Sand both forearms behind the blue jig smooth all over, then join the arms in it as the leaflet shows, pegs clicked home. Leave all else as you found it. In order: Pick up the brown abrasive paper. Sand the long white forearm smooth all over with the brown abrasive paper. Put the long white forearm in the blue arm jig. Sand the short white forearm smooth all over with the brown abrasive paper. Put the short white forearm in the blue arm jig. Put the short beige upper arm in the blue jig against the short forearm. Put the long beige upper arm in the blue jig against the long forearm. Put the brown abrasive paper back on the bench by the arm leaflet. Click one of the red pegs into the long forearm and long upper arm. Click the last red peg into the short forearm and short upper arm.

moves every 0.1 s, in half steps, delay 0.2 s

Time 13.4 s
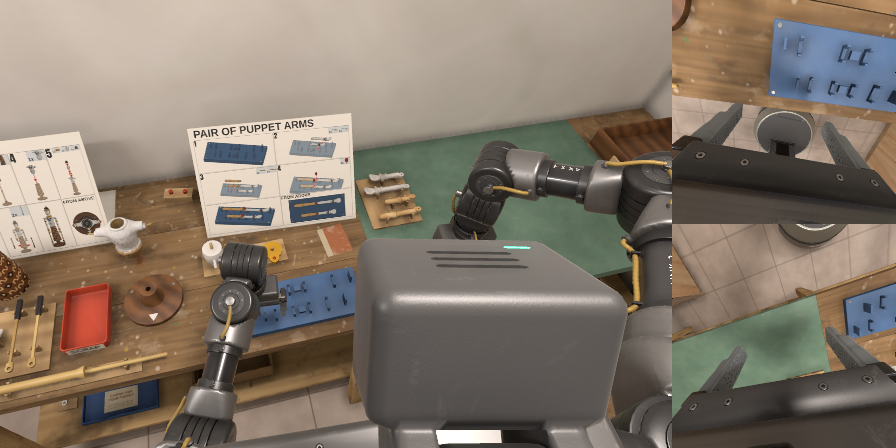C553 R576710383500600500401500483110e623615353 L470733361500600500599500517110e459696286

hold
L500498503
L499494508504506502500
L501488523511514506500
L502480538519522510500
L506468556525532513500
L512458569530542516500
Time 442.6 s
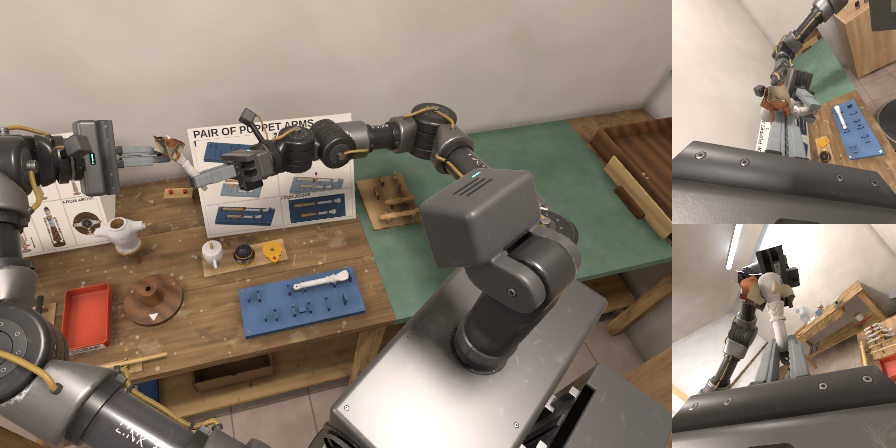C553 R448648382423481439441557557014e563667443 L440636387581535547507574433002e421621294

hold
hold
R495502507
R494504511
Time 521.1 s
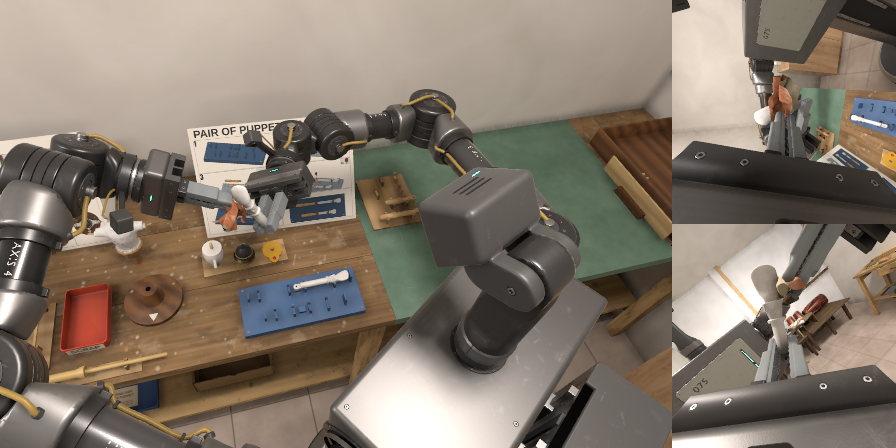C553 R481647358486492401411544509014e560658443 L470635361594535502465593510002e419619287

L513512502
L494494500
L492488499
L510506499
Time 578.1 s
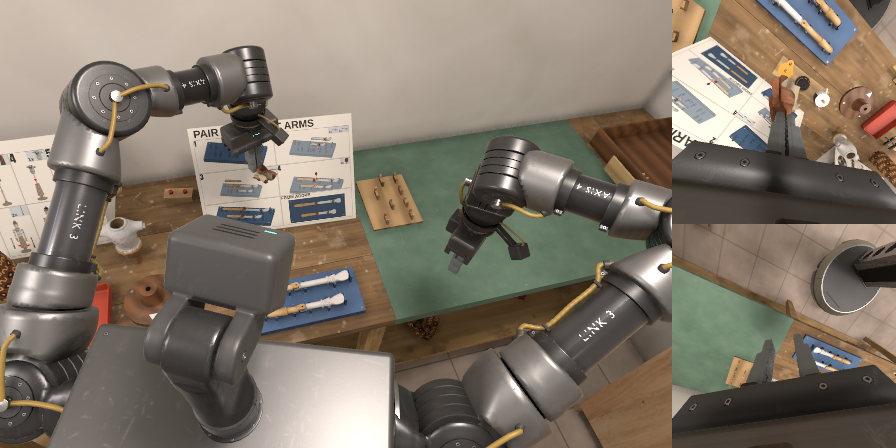C553 R576685364500600500435500424028e618602321 L474685428500600500419500441002e433603379

R497498500 B499499448
B499499451
B499499456
B500499461
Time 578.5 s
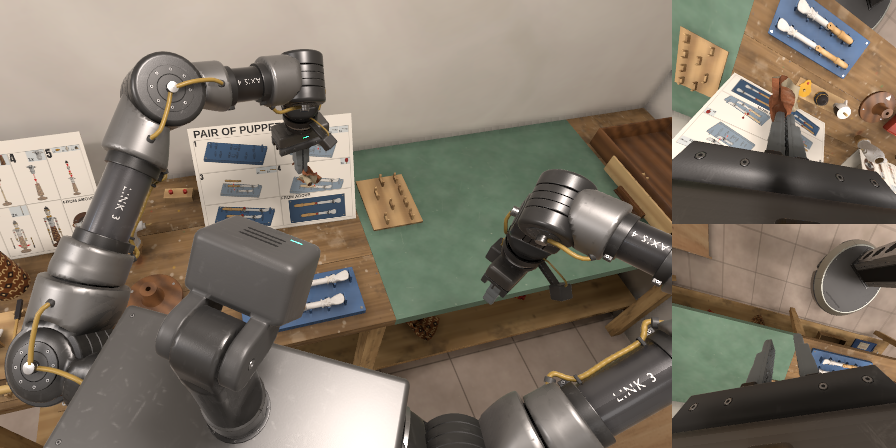C553 R589685349500600500425500434028e624602300 L497685427500600500411500454002e450603384

R498500501 B500499466
L497500500 B500499472
L496500501 B499499477
B499499482
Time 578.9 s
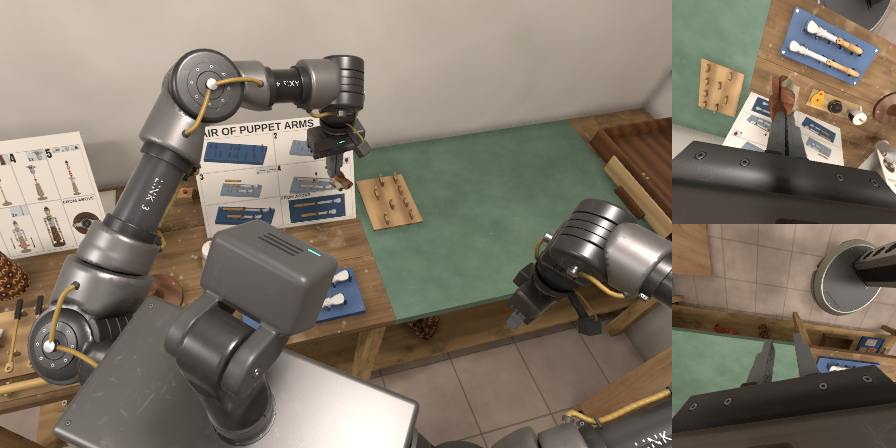C553 R596685337500600500418500442028e626602285 L513685424500600500407500463002e461603387

R498500501 L496498501 B499499487
B500499492
R500500503 L498500501
hold
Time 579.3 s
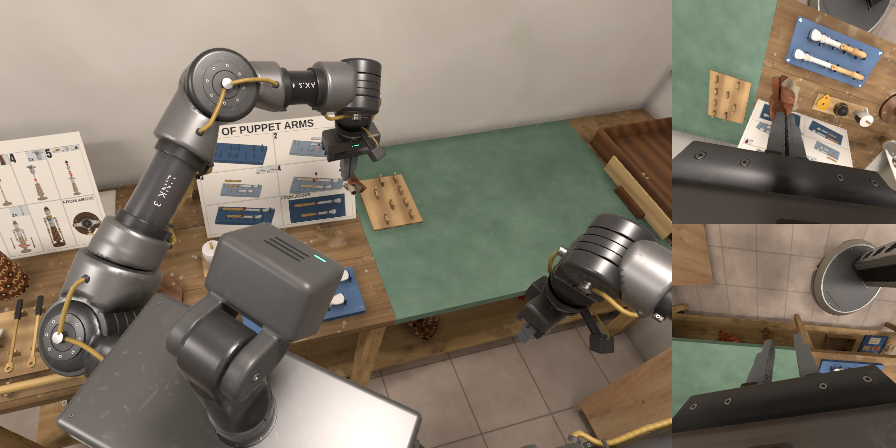C553 R598685333500600500416500446028e626602279 L519685423500600500406500467002e466603388

hold
hold
hold
hold
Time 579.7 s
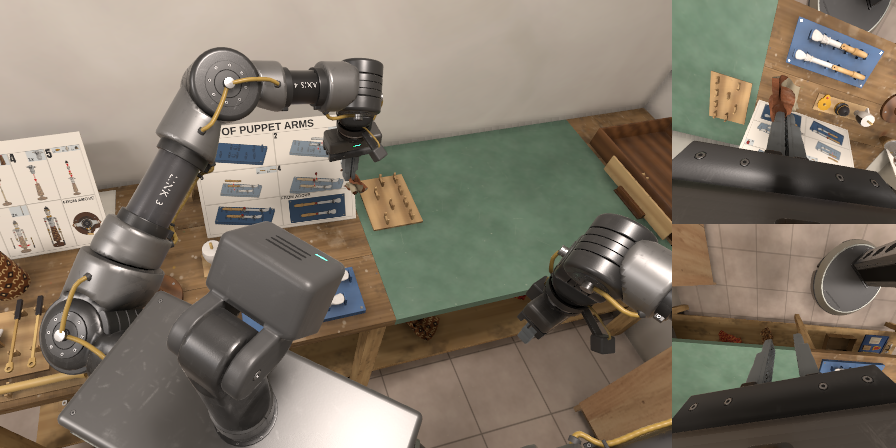C553 R598685333500600500416500446028e626602279 L519685423500600500406500467002e466603388

hold
L497520505 B500500500
L494544511503500500500
L490584522504500502500e495558534
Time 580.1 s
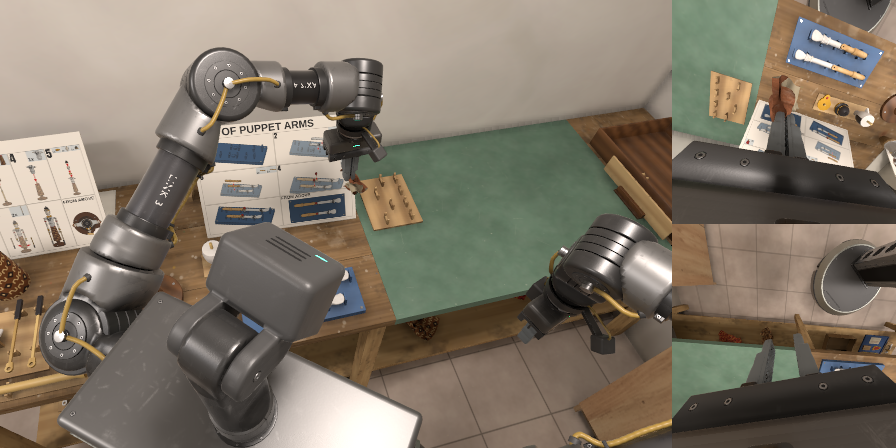C553 R598685333500600500416500446028e626602279 L519686423500600500406500467002e465603388

L487614530507500502500
L483636536508500503500e498598544
L482638537508500503500e500600537
L484634533507500502500e502600530
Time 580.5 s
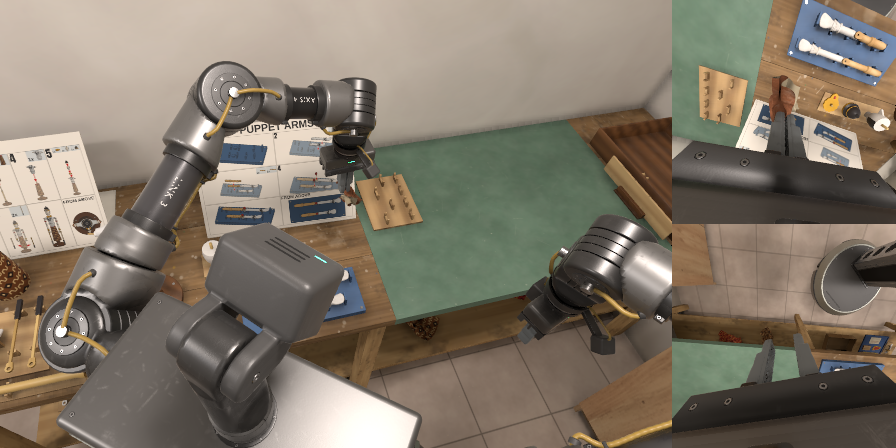C553 R598685333500600500416500446028e626602279 L516706428498600504406500467002e465617395

L487632527507502502500e504604523
L493626517
L498620507
L501606502e513584502
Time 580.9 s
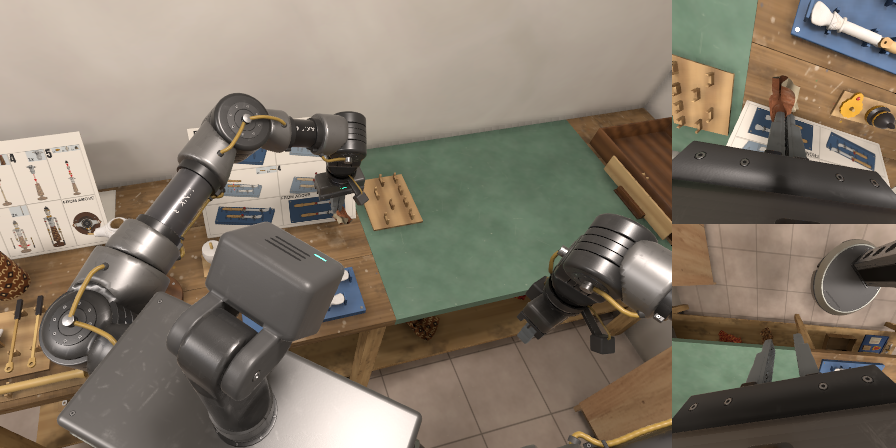C553 R598685333500600500416500446028e626602279 L513732434497600507406499467002e467638400

L500592500e509580498
L498568501e507560496
L500550500502500499500
L500538500
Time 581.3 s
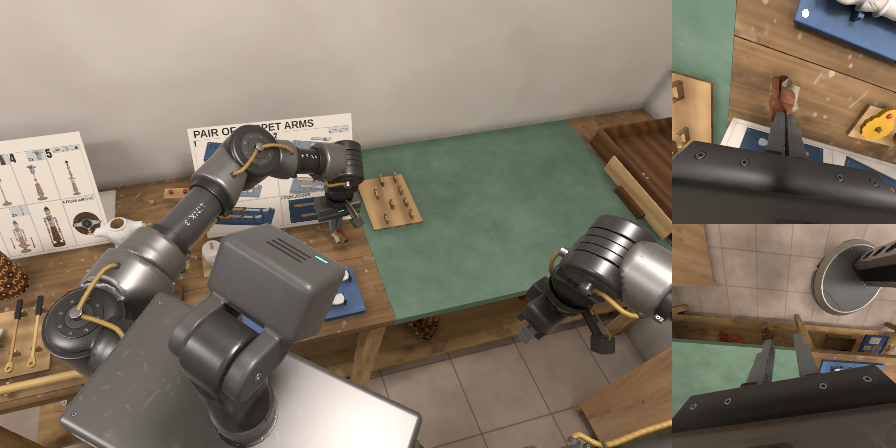C553 R598685333500600500416500446028e626602279 L513751434497600507406499467002e469653399

L500536497
L500526500
L500518500
L498510501
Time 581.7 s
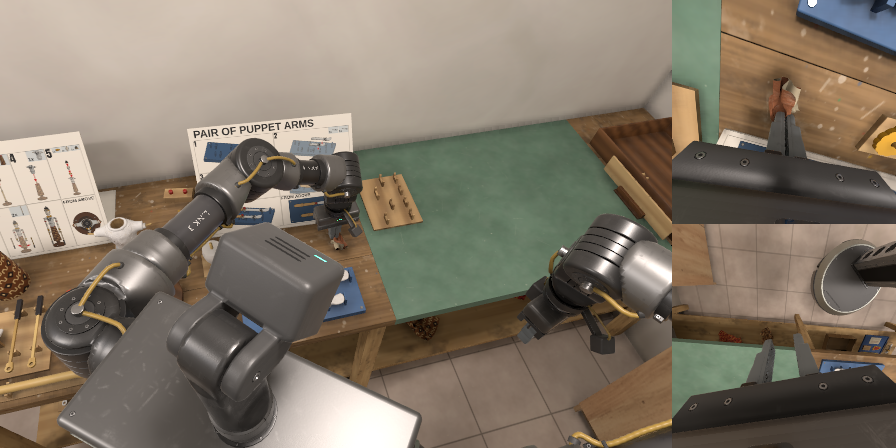C553 R598685333500600500416500446028e626602279 L513758434497600508405500467002e470658398

hold
hold
hold
hold
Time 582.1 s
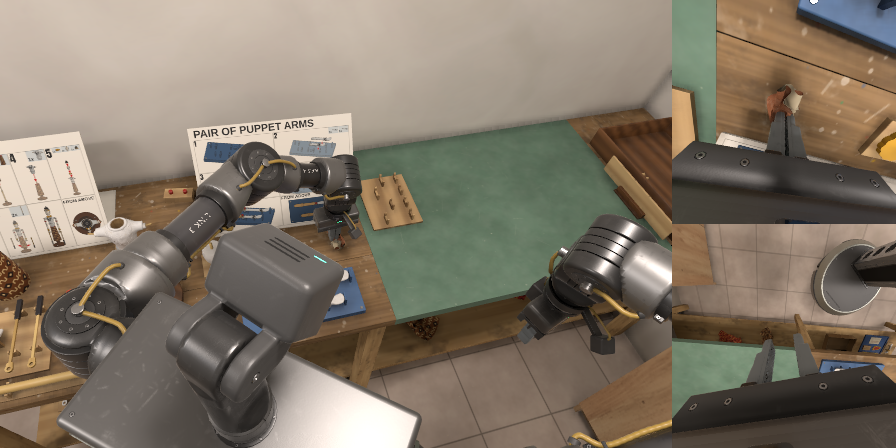C553 R598685333500600500416500446028e626602279 L513759434497600508405500467002e470659398

L499502498500500500526
hold
hold
hold
hold
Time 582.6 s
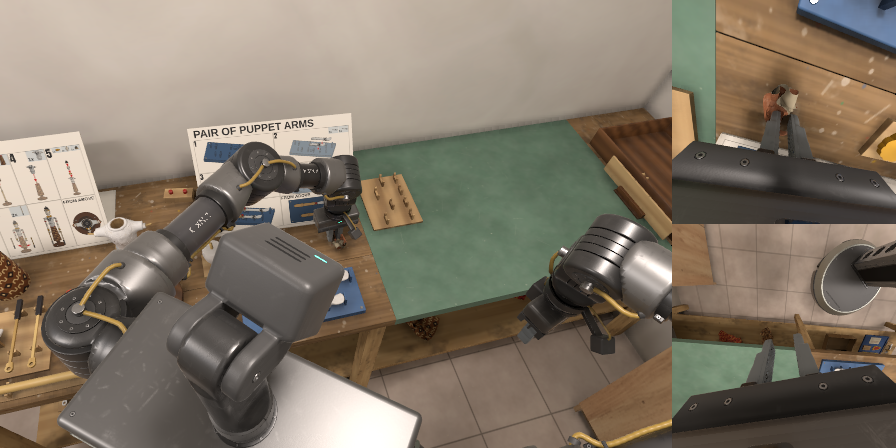C553 R598685333500600500416500446028e626602279 L513759434497600508405500467026e470659398

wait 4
L500494500
L500484500
L500472500
L500458500
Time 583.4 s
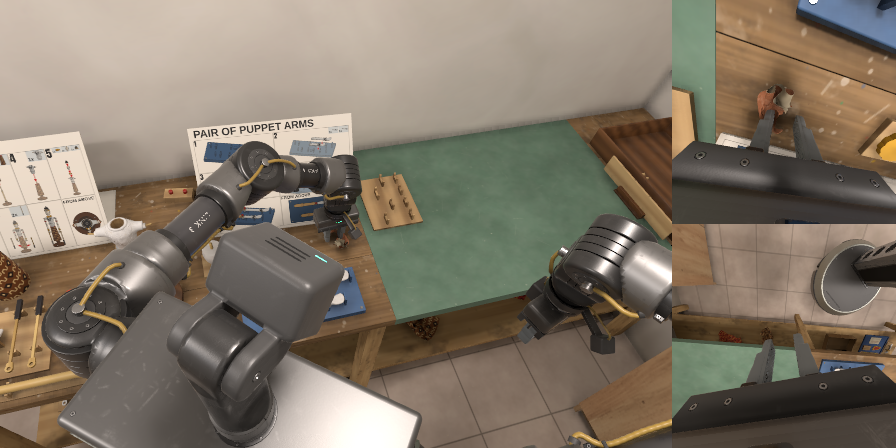C553 R598685333500600500416500446028e626602279 L513758434497600508405500467028e470658399

L500440500
L500428500
L500432500
L500448500
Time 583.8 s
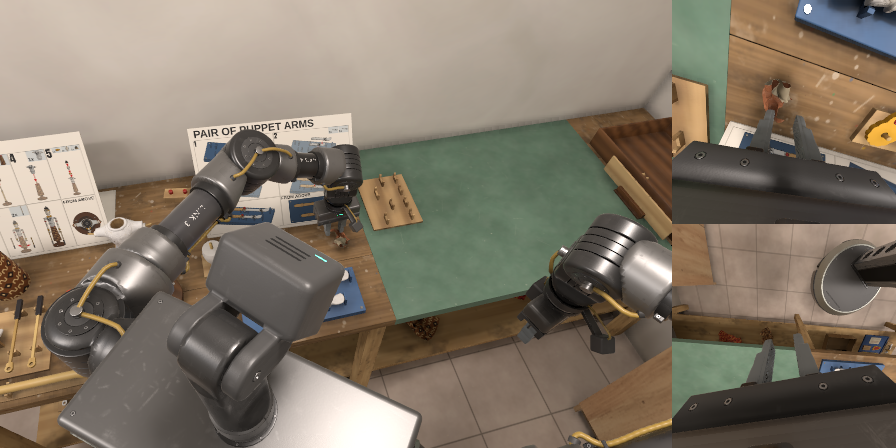C553 R598685333500600500416500446028e626602279 L513747434498600508405500467028e467650400

L500472500
L500490500
hold
hold
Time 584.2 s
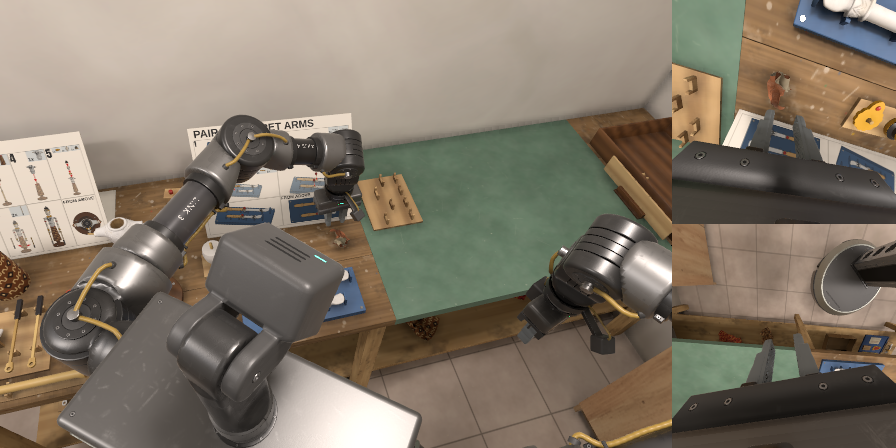C553 R598685333500600500416500446028e626602279 L513740434497600508405500467028e466645401

hold
L484486485500494500500
L465470469497484500500
L434444446496472498500
L407428427495462497500
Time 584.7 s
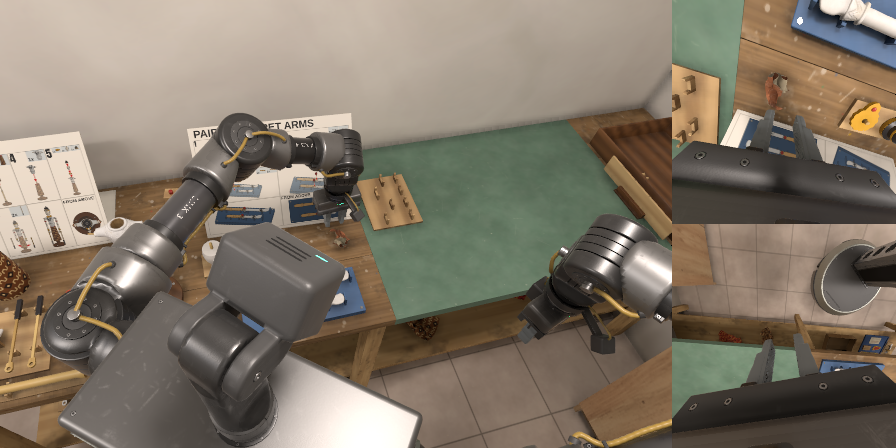C553 R599685333500600500416500446028e626602279 L511738431497600508407500463028e462643402

L382420423493456495500e355426523
L364428430492452494500
L348444447490452495500
L334458462491450492500e312476486
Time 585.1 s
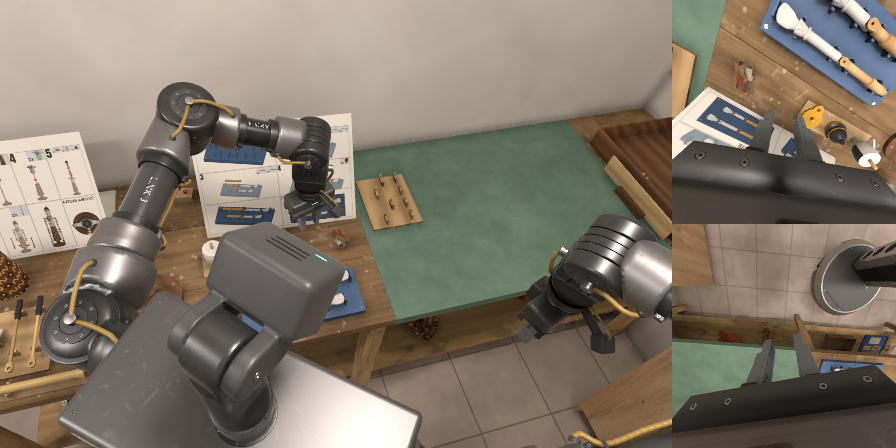C553 R598685333500600500416500445028e626602279 L490724418499600504421502439028e435631407

L323466474491448492500e308474466
L319470475492448491500e304484446
L320472479492448491500e306500428
L328476488492448491500
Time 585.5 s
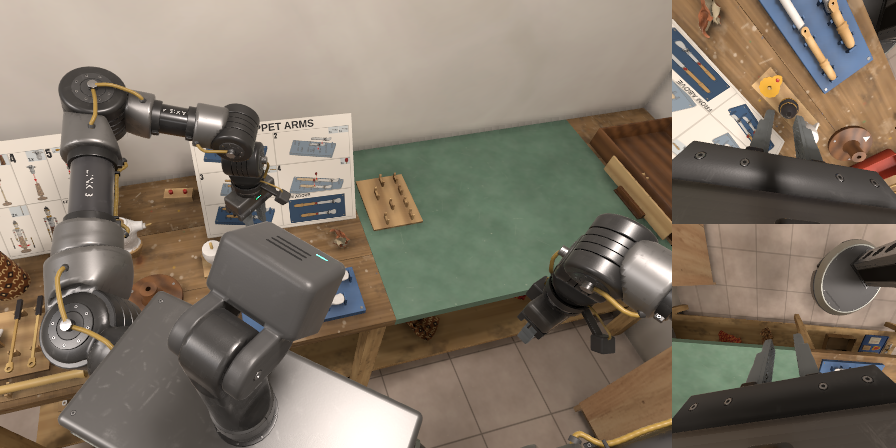C553 R598685333500600500416500445028e626602279 L457716412504600500446502416028e398626401

L340482515492448491500
L351492545494448490500
L366506580495450491500
L380514605498450491500
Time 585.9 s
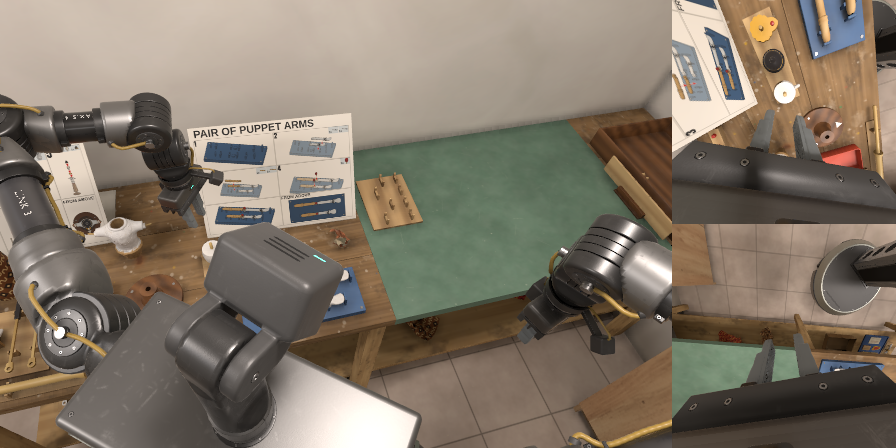C553 R598685333500600500416500446028e626602279 L426712414512599498478501403028e367632385

L391522619498452491500e486516491
L407528619501456492500
L433540609500466494500
L462554597502476499500
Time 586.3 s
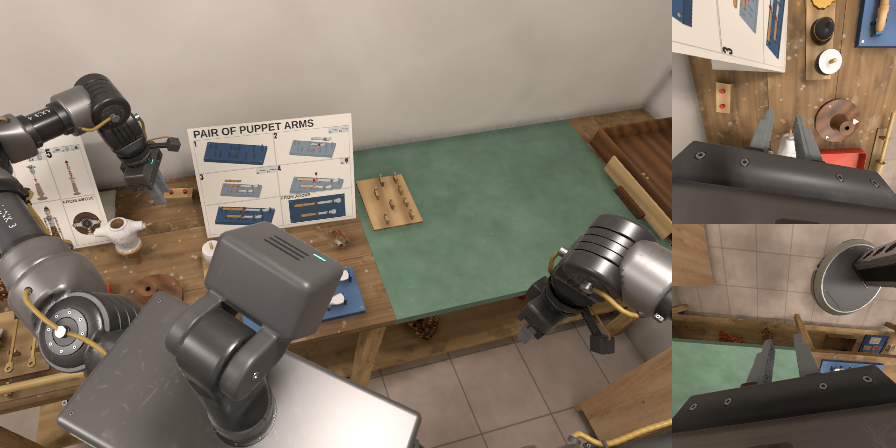C553 R598685333500600500416500446028e626602279 L405716435519598501509499400028e362637382

L493566586503486500500
L507572581503490500500
L513574576501492502500
L512570572501494502500
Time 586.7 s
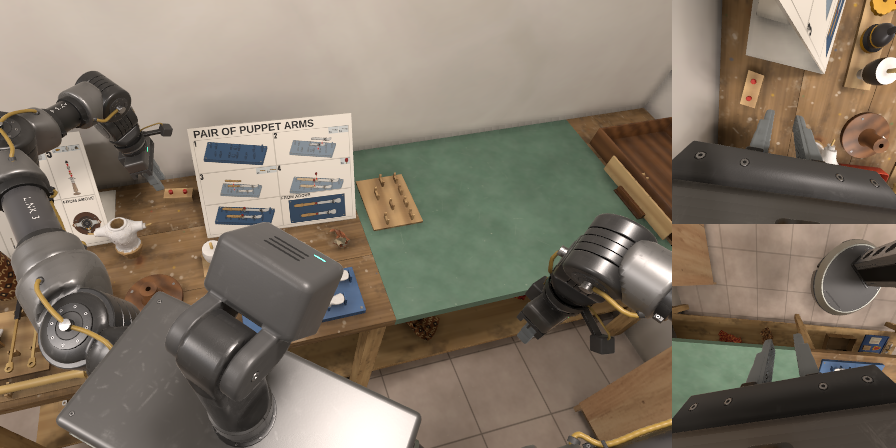C553 R598685333500600500416500446028e626602279 L401728452521598504521499402028e374641392

L510558557503496500500
L506540540503496500500
L502520520
hold
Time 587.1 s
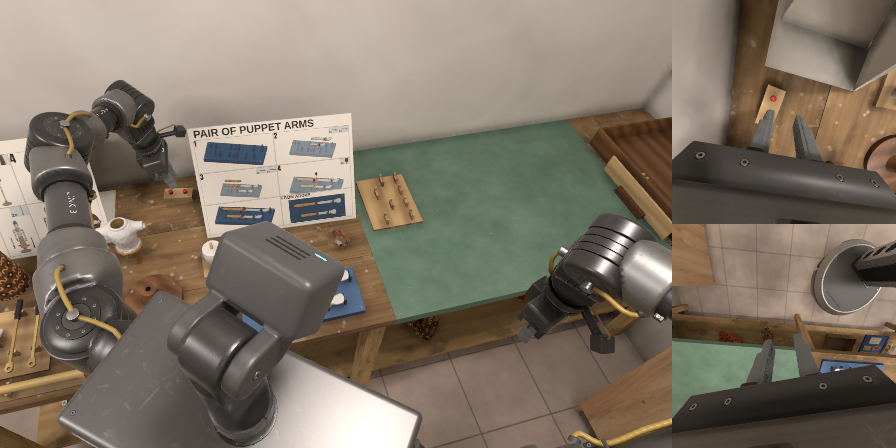C553 R598685333500600500416500445028e626602279 L403739463520598504525499403028e388649400

hold
hold
hold
L501500502
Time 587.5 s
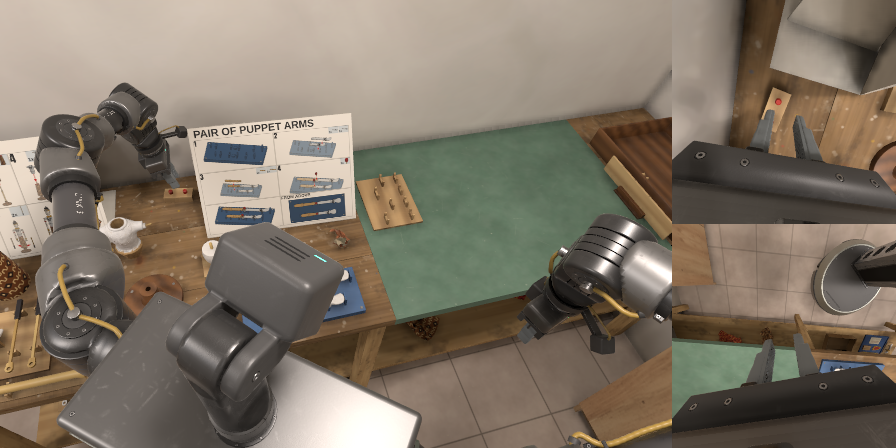C553 R598685333500600500416500446028e626602279 L403740464520598505525500403028e389650401

hold
L503506503
L505518506
L511536512
L513550515
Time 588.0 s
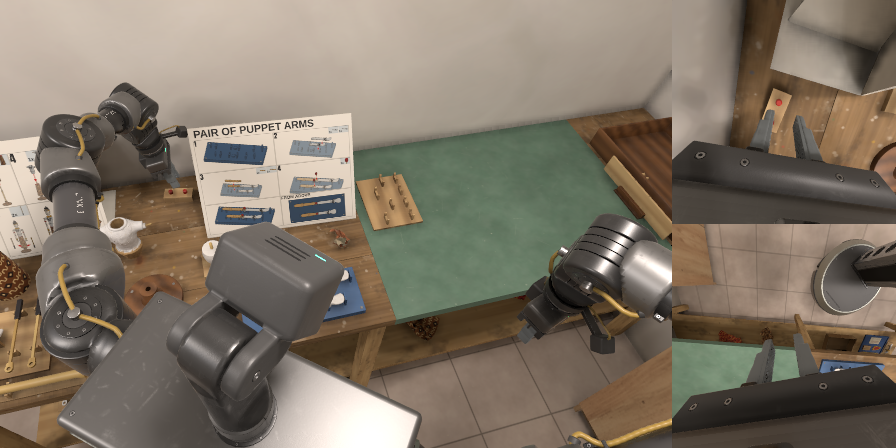C553 R598685333500600500416500446028e626602279 L403741464520598505525500403028e390651401

L512554514
L507546508
L501532504
L500520500
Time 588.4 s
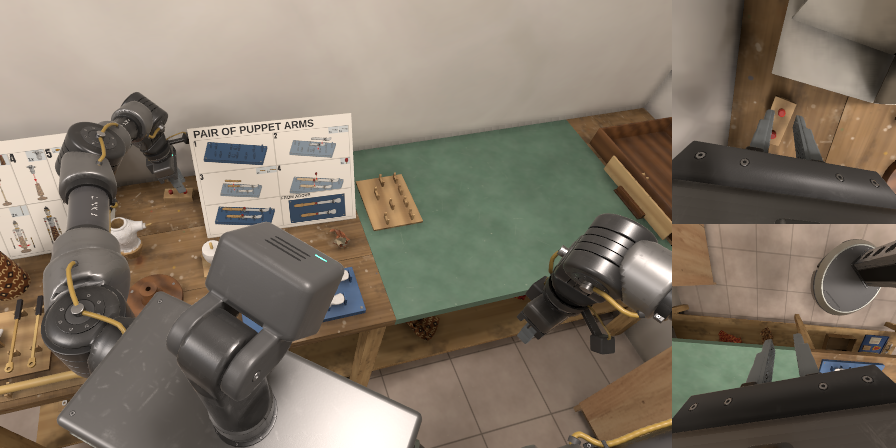C553 R598685333500600500416500446028e626602279 L405750467520598505525500403028e398659404

hold
L500504500
hold
hold
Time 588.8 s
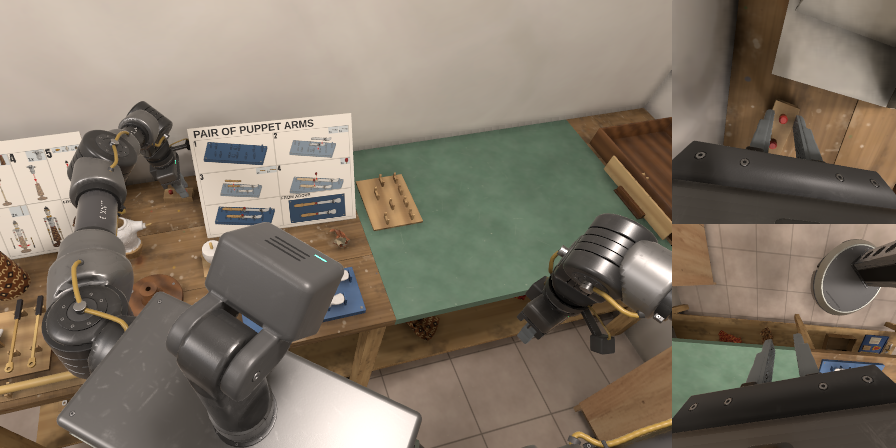C553 R598685333500600500416500446028e626602279 L406754467520598505525500403028e399661404

hold
L500500500500500500472
hold
hold
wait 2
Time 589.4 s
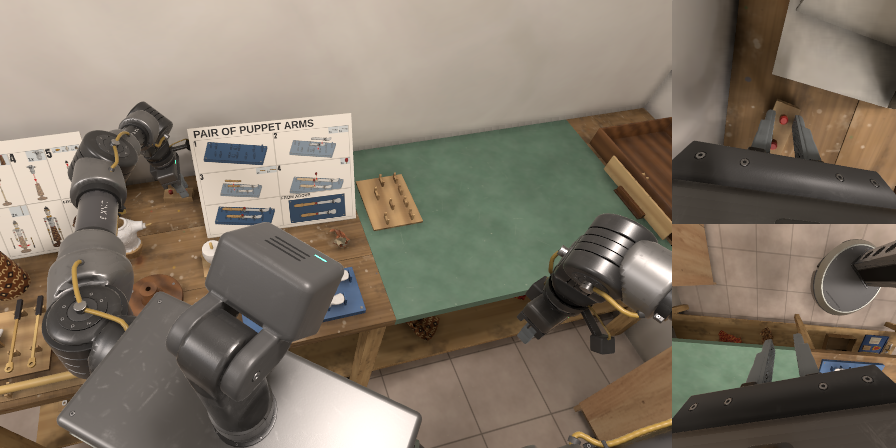C553 R598685333500600500416500446028e626602279 L406754467520598505525500403012e399661404

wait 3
L500494500
L500488500
L500480500
L499474498
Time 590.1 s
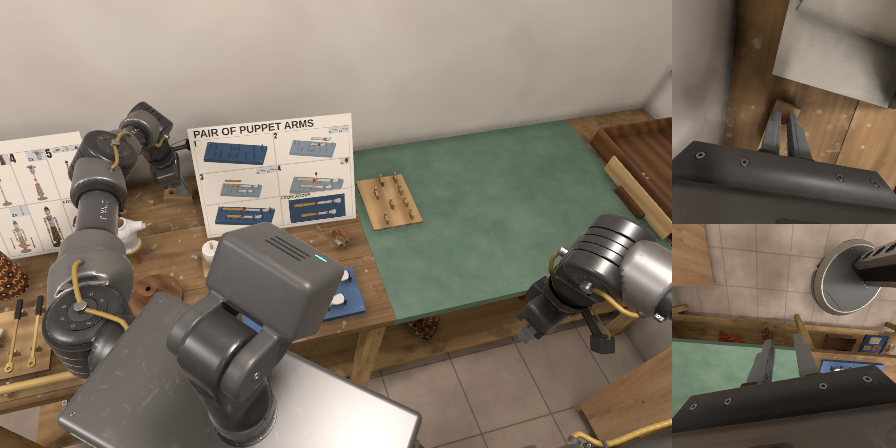C553 R598685333500600500416500446028e626602279 L406753467520598505525500403011e399661404

L499472498
L499472498
L500478500
L500484500
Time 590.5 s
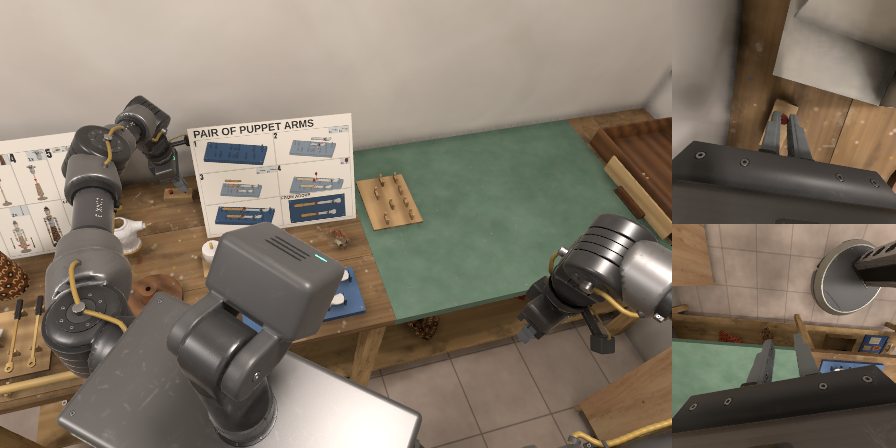C553 R598685333500600500416500446028e626602279 L405748467520598505525500403011e397657403

hold
hold
hold
hold
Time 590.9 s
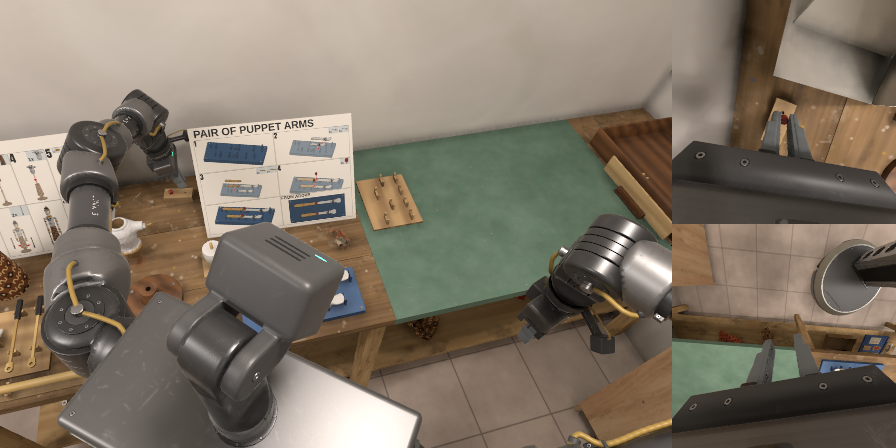C553 R598685333500600500416500446028e626602279 L405746467520598505525500403011e396655403

hold
L495478494
L488454484
L480426456500502500500e419430465
L478412429499506498500e393426447
L478404405499508498500
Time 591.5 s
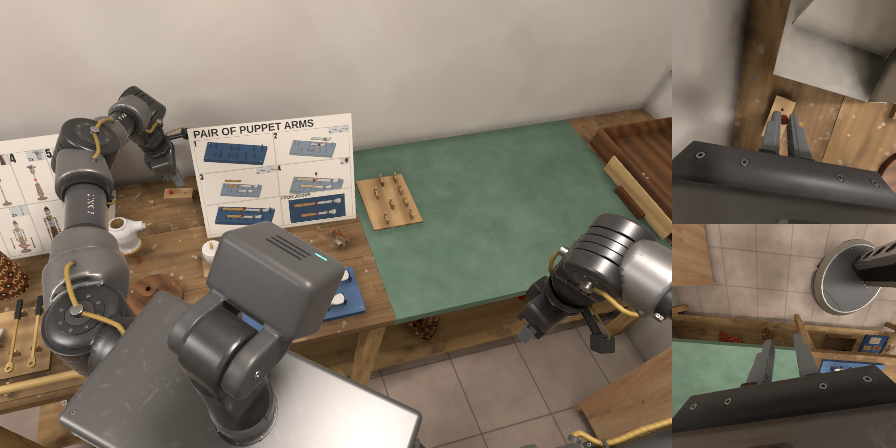C553 R598685333500600500416500446028e626602279 L404740466520598505525500403011e388649400

L483408393499510498500
L504422383498516501500
L529440379498522501500
L568464371497530500500
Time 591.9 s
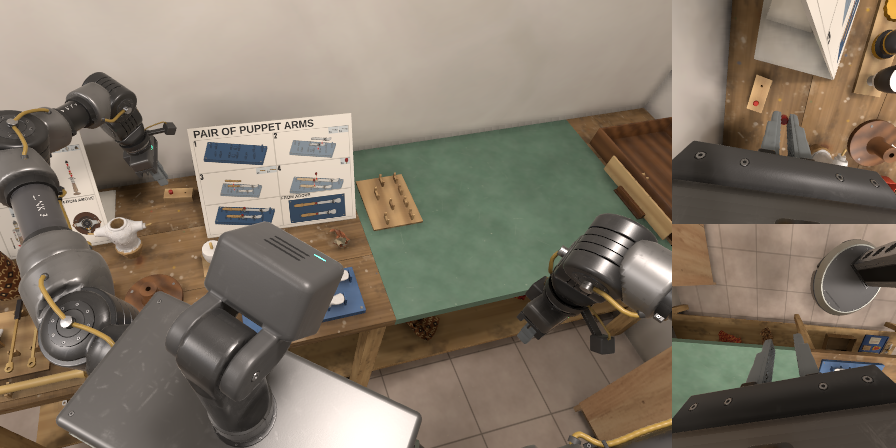C553 R598685333500600500416500446028e626602280 L400722447520598505520501402011e366639385

L600484365497536500500e475498474
L621500365497542500500e499492498
L630506373497542500500e527484524
L642514392497540500500e560478554
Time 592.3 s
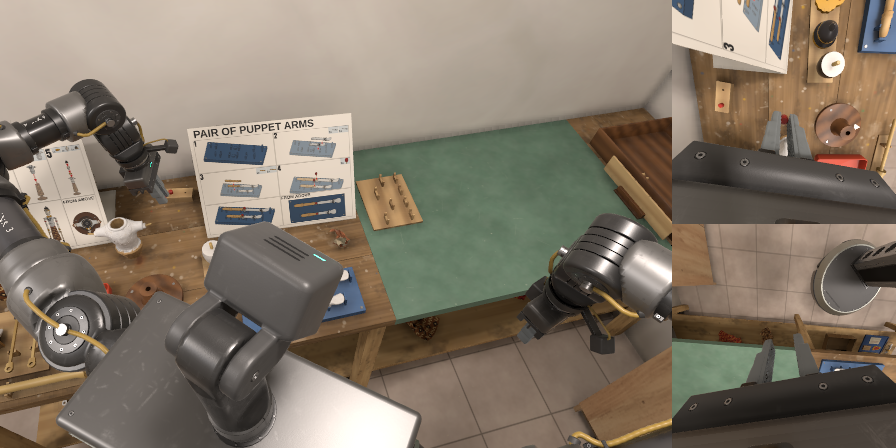C553 R598685333500600500416500446028e626602279 L414716422520598501500501400011e359638379

L655520413497538500500
L667530433496536498500
L676536447497534497500
L680540454499534498500e680500587
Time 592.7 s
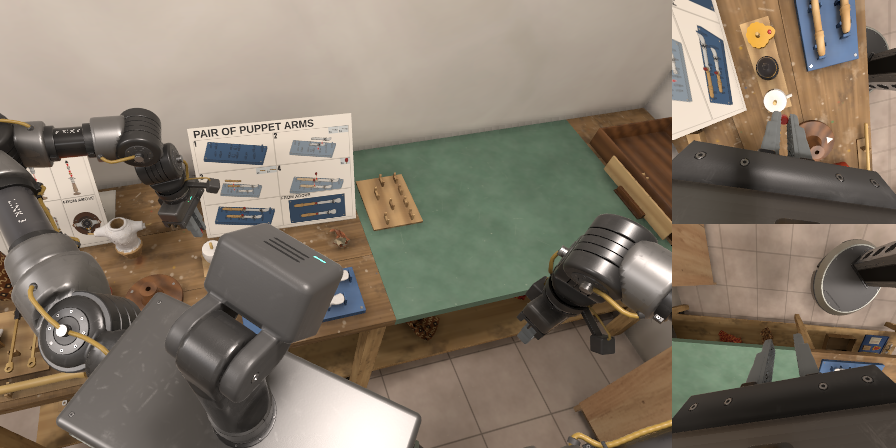C553 R598685333500600500416500446028e626602279 L442719403519598496473501404011e376634392

L674542456499532498500e688508569
L651550463499524498500e667522548
L620558470499516498500
L579554481
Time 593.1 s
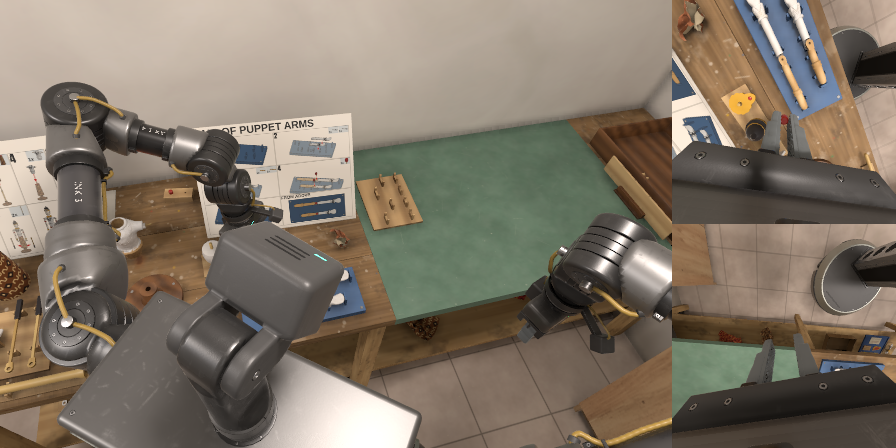C553 R598685333500600500416500445028e626602280 L475727394517598490453500412011e410635406

L548542488
L524524495
hold
hold
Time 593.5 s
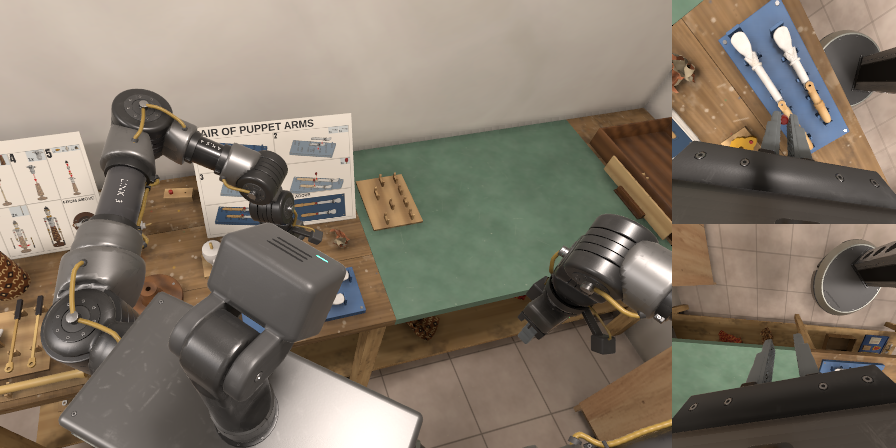C553 R598685333500600500416500445028e626602279 L490736391517598489449500414011e424642408

hold
hold
hold
hold
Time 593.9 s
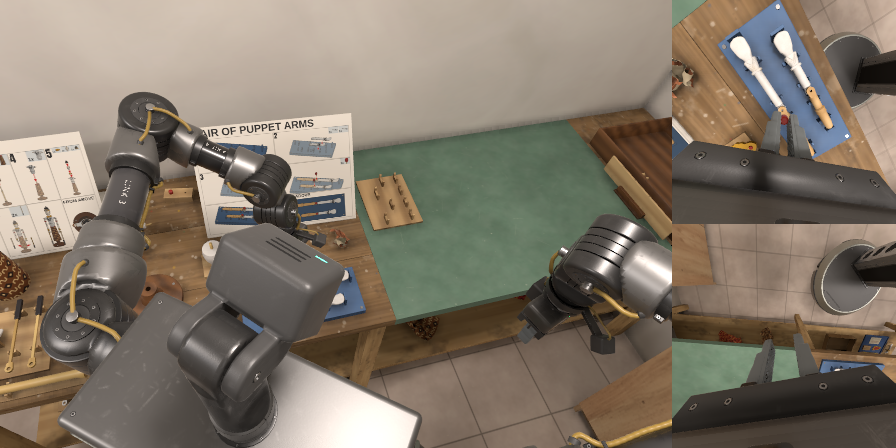C553 R598685333500600500416500446028e626602279 L490736391518598489449500414011e424642409

L500526500
L500550500
L500552500502500499500
L498532501
hold
